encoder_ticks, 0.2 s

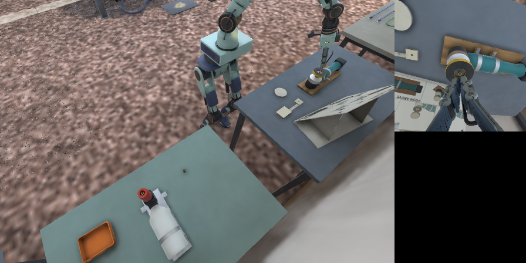R joints -27 26 12 107 -17 28 21, 497 323 1004, 32 17 -93, -48 88 -1, 4. Torso joints 386. Base. Camera 780 -755 1690, -43 29 -86, 59 81 -2
1745,2339,2181,3261,1853,2370,2288,4,386,0,0,2048

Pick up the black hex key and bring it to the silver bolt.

1746,2346,2179,3280,1846,2329,2285,0,386,0,0,2048
